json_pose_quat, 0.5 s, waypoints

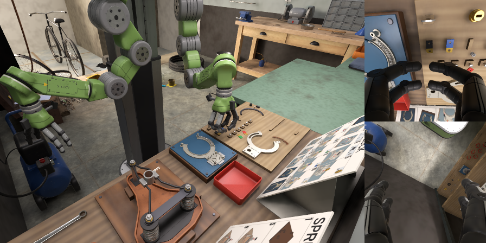R 69 -525 845, 0 0 -100, 87 50 0, 126, tips 18 -74 147, 18 74 147, -18 74 147, -18 -74 147. L 486 13 859, 19 -6 -98, 11 99 -4, 11, tips 18 13 130, 18 -13 131, -18 -13 130, -18 13 130. Base. Camera 838 -564 1365, -59 57 -58, 69 72 1
{"right": {"position": [0.069, -0.525, 0.845], "rotation": [0.002, -0.500, -0.866, -0.001], "gripper": 0.126, "thumb": [0.018, -0.074, 0.147], "index": [0.018, 0.074, 0.147], "middle": [-0.018, 0.074, 0.147], "ring": [-0.018, -0.074, 0.147]}, "left": {"position": [0.486, 0.013, 0.859], "rotation": [0.097, 0.051, 0.994, -0.027], "gripper": 0.011, "thumb": [0.018, 0.013, 0.130], "index": [0.018, -0.013, 0.131], "middle": [-0.018, -0.013, 0.130], "ring": [-0.018, 0.013, 0.130]}, "base": [0.000, 0.000, 0.000]}

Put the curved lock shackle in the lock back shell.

{"left": {"position": [0.485, 0.212, 0.855], "rotation": [0.027, 0.096, 0.995, -0.010], "index": [0.018, -0.014, 0.131], "middle": [-0.018, -0.014, 0.130]}}
